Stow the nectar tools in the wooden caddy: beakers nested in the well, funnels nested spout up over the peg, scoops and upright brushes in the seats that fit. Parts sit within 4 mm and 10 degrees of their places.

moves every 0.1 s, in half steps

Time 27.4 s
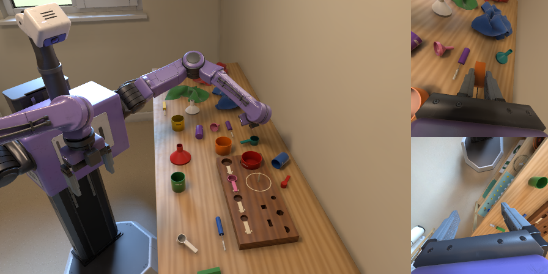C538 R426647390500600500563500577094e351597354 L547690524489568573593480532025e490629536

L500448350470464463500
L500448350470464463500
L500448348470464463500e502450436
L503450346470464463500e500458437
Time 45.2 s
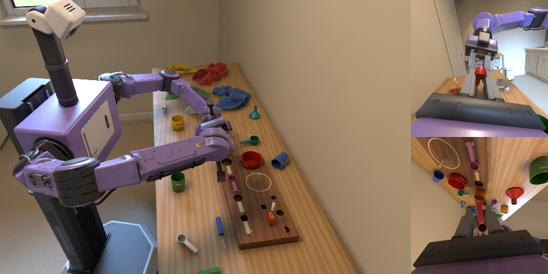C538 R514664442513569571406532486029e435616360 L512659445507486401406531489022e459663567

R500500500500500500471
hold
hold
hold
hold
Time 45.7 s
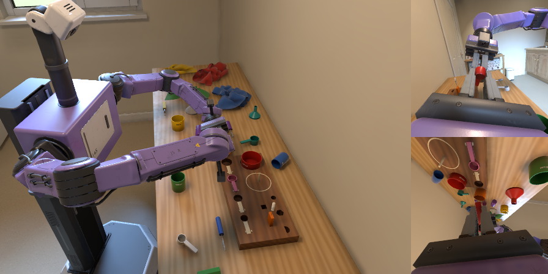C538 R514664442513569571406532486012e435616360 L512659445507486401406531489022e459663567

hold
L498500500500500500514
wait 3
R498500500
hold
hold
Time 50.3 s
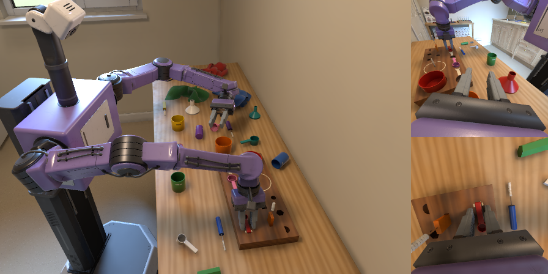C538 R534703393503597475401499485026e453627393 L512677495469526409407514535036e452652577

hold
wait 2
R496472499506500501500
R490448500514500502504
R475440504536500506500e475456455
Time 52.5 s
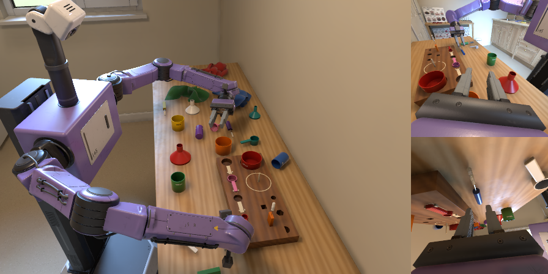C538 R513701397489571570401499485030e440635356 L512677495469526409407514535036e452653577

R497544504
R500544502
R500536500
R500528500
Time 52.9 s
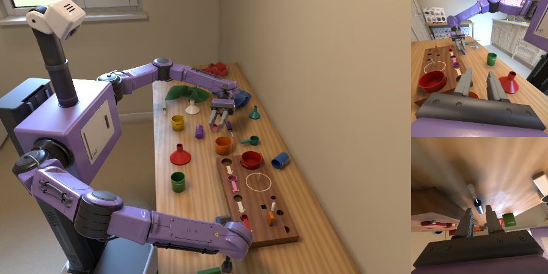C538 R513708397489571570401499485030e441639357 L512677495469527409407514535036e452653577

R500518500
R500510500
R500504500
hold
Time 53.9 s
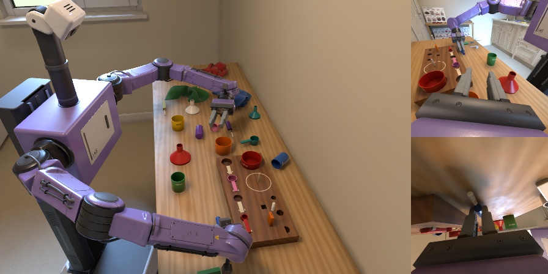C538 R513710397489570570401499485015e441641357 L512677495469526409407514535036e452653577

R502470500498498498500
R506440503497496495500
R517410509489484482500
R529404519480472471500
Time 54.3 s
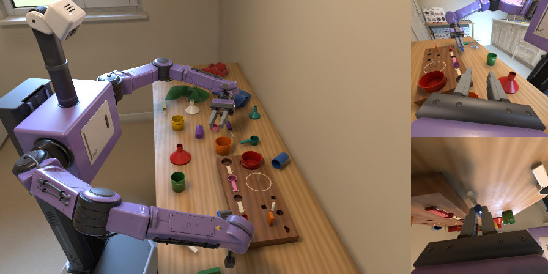C538 R515700398489573568402504480015e440636357 L512677495469527409407514535036e452653577

R542416527474460457500
R552438531470456451500
R556456531468452446500
R560466532467452444500e515460547
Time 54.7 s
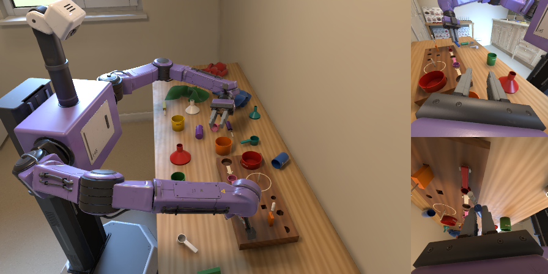C538 R523690403496585552415525453015e443628364 L512677495469526409407514535036e452653577

R562470532467452444500
R562476532467452444500
R562480532467452444500
R562484532467450442500
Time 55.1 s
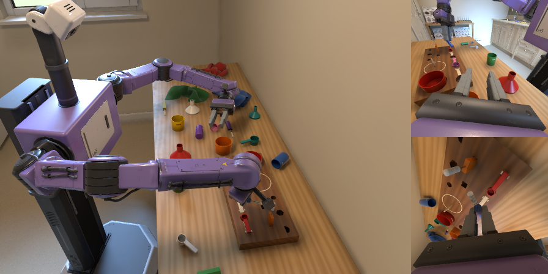C538 R534686408513593535443536426015e445623371 L512677495469526409407514535036e452653577

R564488533467450442500
R563492535467450442500
R563496537467452444500
R563500537467452444500
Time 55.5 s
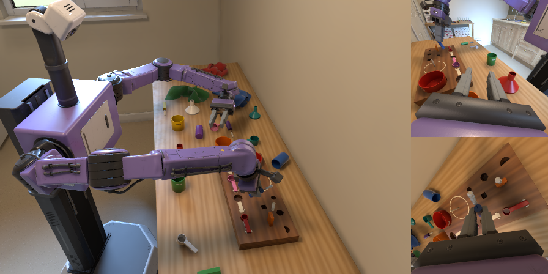C538 R544684414535591524480532408015e446621375 L512677495469526409407514535036e452653577

R563504537467452444500
R563506538467450444500
R559512538468452444500
R555518537472456449500
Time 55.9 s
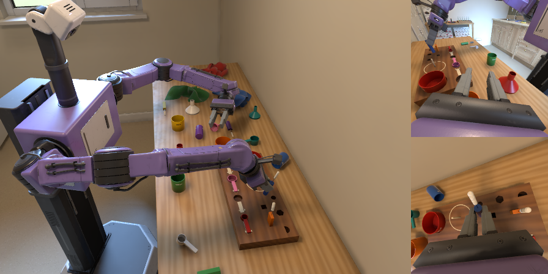C538 R555685420556580520515514402015e448623378 L512677495469526409407514535036e452653577

R544528529476464458500
R533536524483472469500
R518530513489484480500
hold
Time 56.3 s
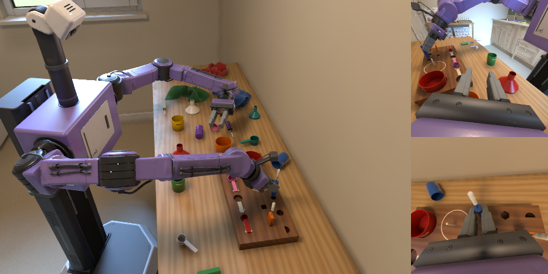C538 R560690424566571522531500405015e450627380 L512677495469526409407514535036e452653577

hold
hold
hold
R501508496
R501514496502500502500
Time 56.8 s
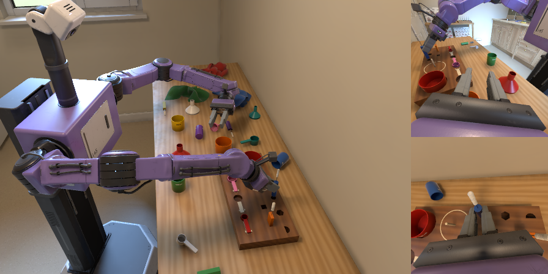C538 R560691424567571522531500405015e450627380 L512677495469526409407514535036e452653577

R501520496
R500520498
R500524500
R500526500
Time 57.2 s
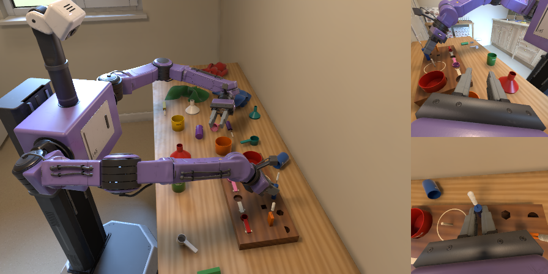C538 R560694424566572522531501405015e450629380 L512677495469526409407514535036e452653577

R500528500
R500526500e503508507
R500522500e503506507
R500514500e499502504
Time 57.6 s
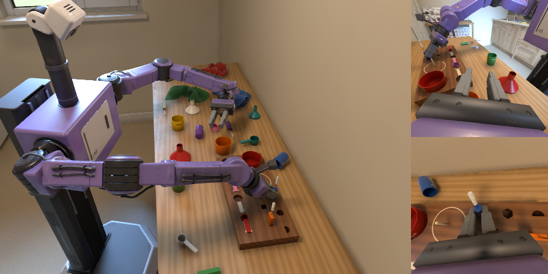C538 R560699424566571522531501405015e451631381 L512677495469527409407514535036e452653577

Re502502502
hold
hold
R498500500500500500514
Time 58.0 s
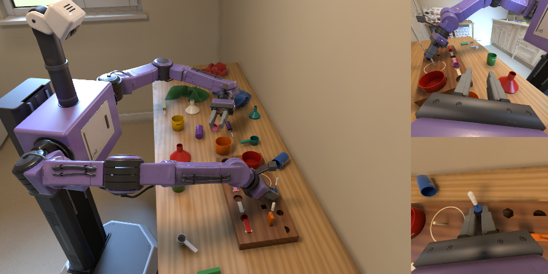C538 R561700424566571522531501405015e451631381 L512677495469526409407514535036e452653577

hold
hold
hold
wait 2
R500470500 L502506523506502499488
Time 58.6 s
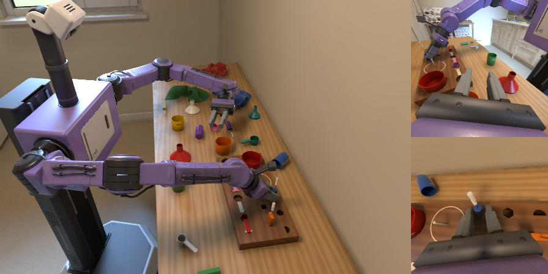C538 R560700424566572522531501405029e451631381 L512677495469527409407514535035e452653577

R500436500 L504514549510504500500
R500394500 L507524582518508499500
R493376495500502502500 L506530600522510500500
R472380475502510511500 L508536611524512500500
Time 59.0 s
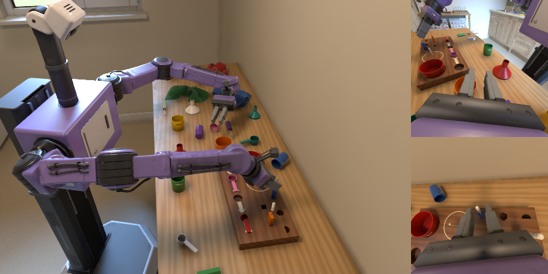C538 R560683423566572522531501405029e449625380 L513681509466536413409511540024e451652578

R447404449505520521500 L508542615526512500500
R418446420507532534500 L507546617526512500500
R398484403507538542500e443436454 L508548615527512498500
R386510392509544546500 L507556605525512498500
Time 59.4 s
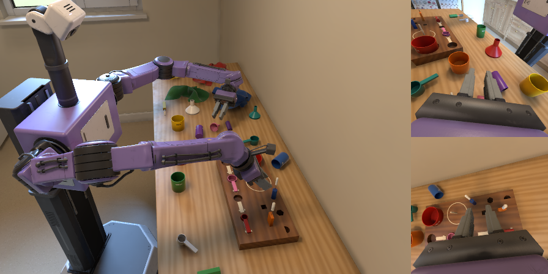C538 R547674411556582514513508401029e441614373 L515689528461548421412505547024e453651576

R382522390509546546500 L508558590520512499500
R382528390508546548500 L505558570516508501500e522518477
R382532392508546548500 L502550549512506500500
R385532396508544548500 L502532527508504499500
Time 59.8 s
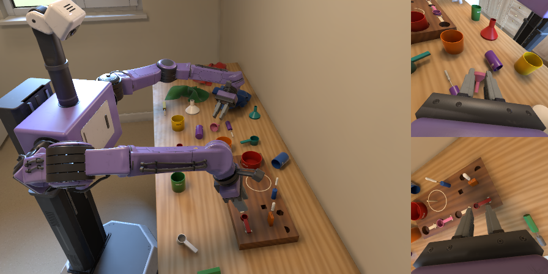C538 R527678392535593507484513402029e431607364 L515698540457554428414500551024e456653573

R392532404507540544500
R410528421506534537500
R429524438505526529500
R457514463503516519500
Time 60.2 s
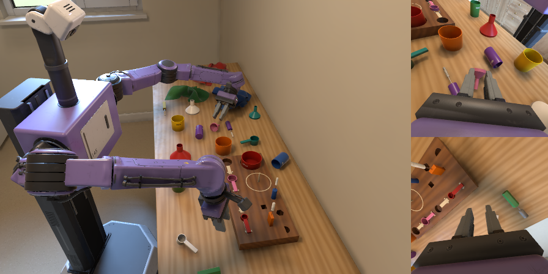C538 R513682380518598506463512408029e424606358 L515699541457555429415500552024e457653572

R479508482500508510500
hold
hold
hold
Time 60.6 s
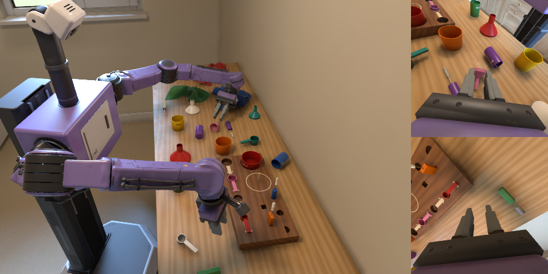C538 R511682378515599505461511409029e424606357 L516699541457555429415500552024e457653572

L498516498
L499532496500502500500
L499544496
L500544498
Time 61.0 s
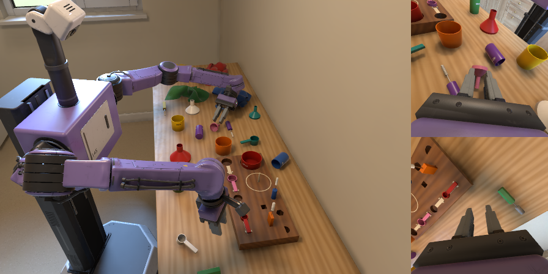C538 R511682378515599505461511409029e424606357 L515704540456555429415500553024e458655571

L500538500
L500528500
L498518500
L500510500
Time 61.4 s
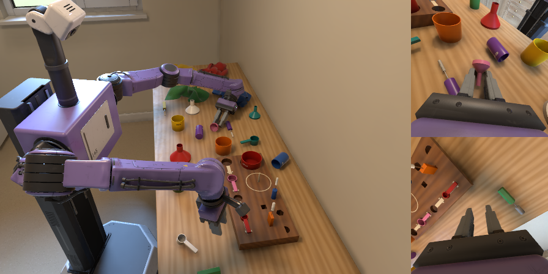C538 R511682378515599505461511409029e424606357 L515709540456555429415500553024e459657569

hold
hold
L500500500
L500500500500500500476
hold
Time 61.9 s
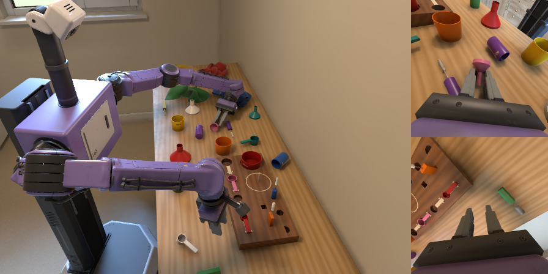C538 R511682378515599505461511409029e424606357 L515709540456555429415500553009e459657569

hold
hold
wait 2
L502470490503502494500
L508440475506506487500
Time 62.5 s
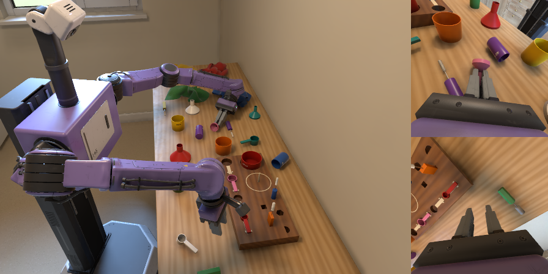C538 R511683378515599505461511409029e424606357 L516707539456556430415500553009e459657569

L517414444515512472500e479456527
L526408417523518457500
R498500498 L531408394529522446500
L539412385532524440500
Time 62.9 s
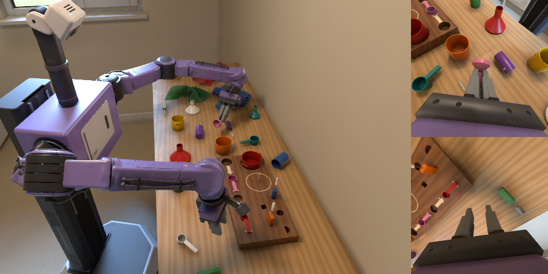C538 R511682378515599505461511409029e424607357 L520692526465574443423512563009e456649573

L542422377533524436500e517458481
L545434372533526432500e525462468
L548450366536528429500e533472457
L551464360538530427500
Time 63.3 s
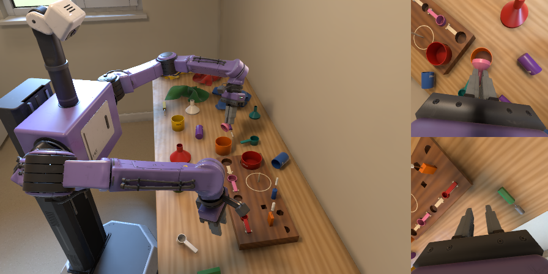C538 R511683378515599505461511409029e424607357 L528682504491593464442524577009e460642568

L552472356538530425500
L554478355538530425500e543474424
L554484355538530425500e542478414
L554488355538530425500e542486403
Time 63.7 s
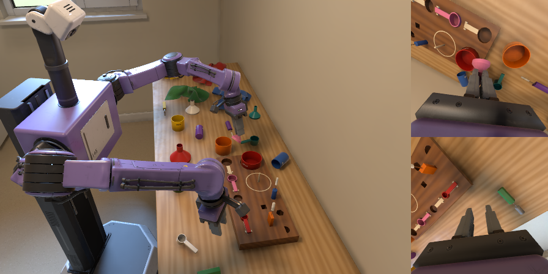C538 R511683378515599505461511409029e424606357 L537678480527595484468524591009e468637555

L552494354538530425500e539490395
L552500352536530425500e534498388
L550506356536528427500e530504379
L546512364535528431500e521510382
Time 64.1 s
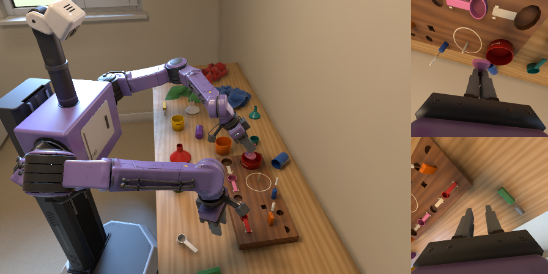C538 R511683378515599505461511409029e424607357 L546678456563578496492512599009e474636536

L536522388530522442500e512514401
L525530419521516457500e508524424
L515528456512510476500e503518458
L507518483
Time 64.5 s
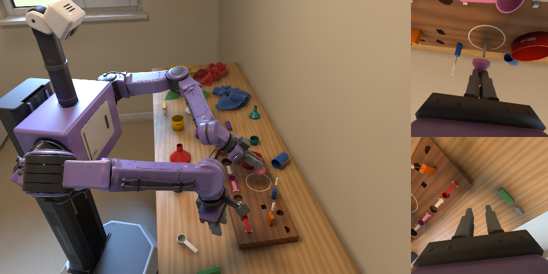C538 R511683378515599505461511409029e424606357 L550681442579561497503500600009e476639522

hold
hold
hold
hold
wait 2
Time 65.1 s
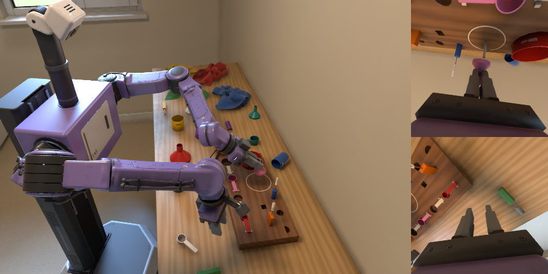C538 R511683378515599505461511409029e424607357 L550682442579561497504500600009e476639521

L500502502
hold
hold
L501514504
L503528509500498502500
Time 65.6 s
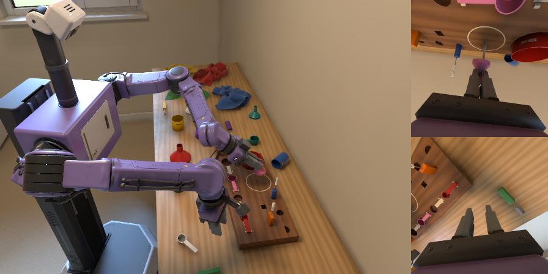C538 R511683378515599505461511409029e424607357 L550682442579561497504500600009e476639521

L503538509
L501540504
L500540502
L500540500e502524498
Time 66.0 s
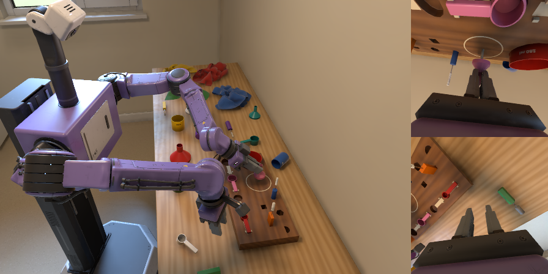C538 R511683378515599505461511409029e424607357 L550689443579562498503500600009e476641521

L500538500
L500536500
L500528500
L500518500
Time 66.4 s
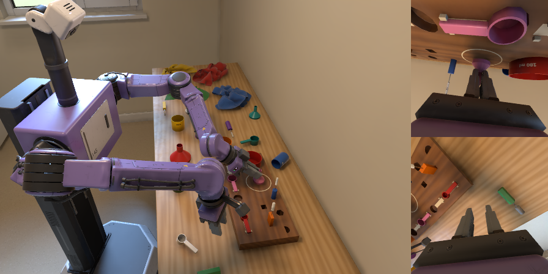C538 R511683378515599505461511409029e424606357 L550695443579562498503500600009e476645521

hold
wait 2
L500500502
hold
L500500502500500500514
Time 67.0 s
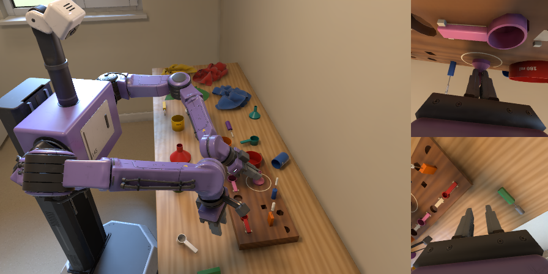C538 R511683378515599505461511409029e424606357 L550696443579561498503500600009e476645521

hold
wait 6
L498498500
hold
hold
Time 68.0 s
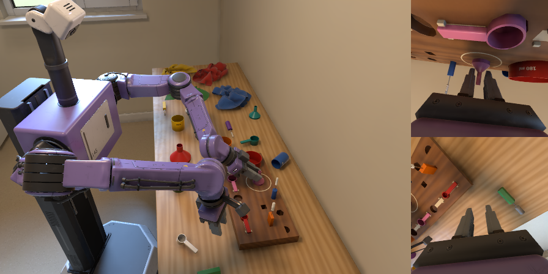C538 R511683378515599505461511409029e424606357 L550696443579561498503500600023e476645521

hold
R471520503504510513497 L500472500
R440544507508520528500 L501444504
R405570511513530545500 L502414525503502505500e498464526
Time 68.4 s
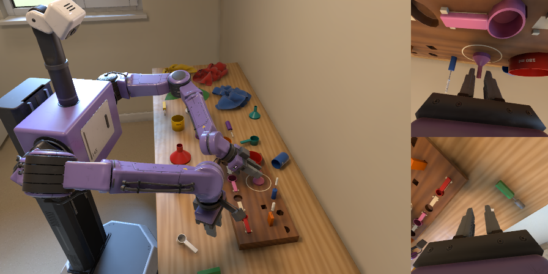C538 R505687379507600507454509412026e424607357 L550691444579561498503500600023e476643521

R393582513514534551500 L504410549507502509500
R401576512514530549500e509522493 L509430584511502518500
R421562512510524540500 L514456612513502522500
R452538506506516525500 L515482630516502527500
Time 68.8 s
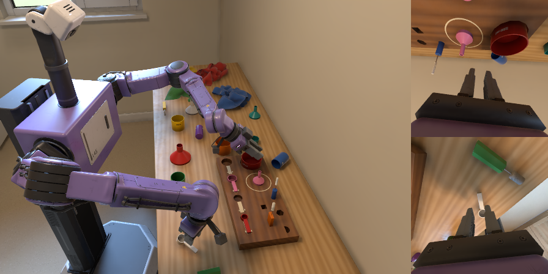C538 R490699381482597516438501421026e425610355 L552680457573569501505494600023e475637531

R477518504 L516494638518504527500e482492584
L516502640518504527500e481500578
L516506640518504527500e483506568
L515510634518502527500e480504560
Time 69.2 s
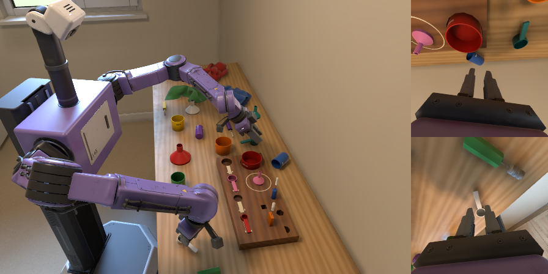C538 R488700381480596517436500423026e425611355 L554680481561579507509485598023e472636544

L514510626516502525500e482504550
L511508605513502520500e486504538
L509506582512502516500
L504504549
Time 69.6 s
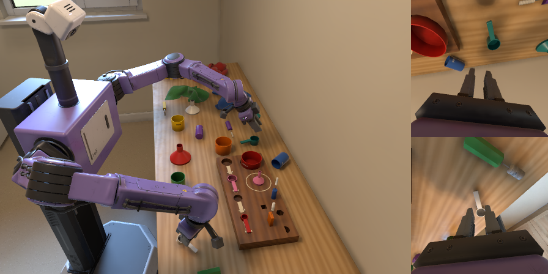C538 R488700381480597516437500423026e425611355 L556681498552585512512479597023e470637551

hold
hold
hold
R500514500500496500500
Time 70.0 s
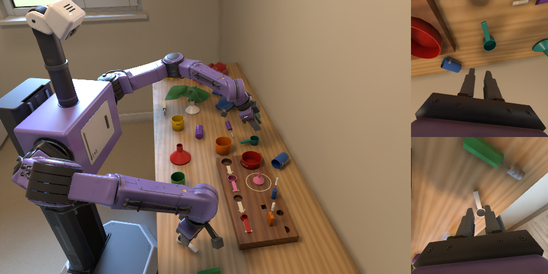C538 R488700381480597517437500423026e425611355 L556682500551585513513478597023e469637552

R500530502500494500500
R500542502
R502544502500496500500
R502538500
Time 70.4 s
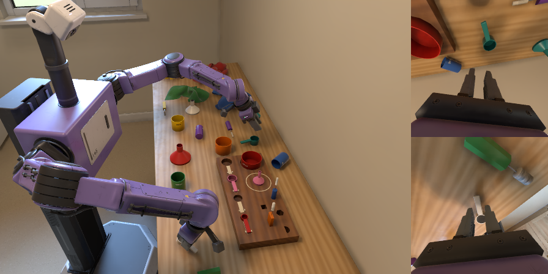C538 R488707381479596516439500421026e428613355 L557682500551585513513478597023e469637552

R500528500
R500518500
hold
R500504500
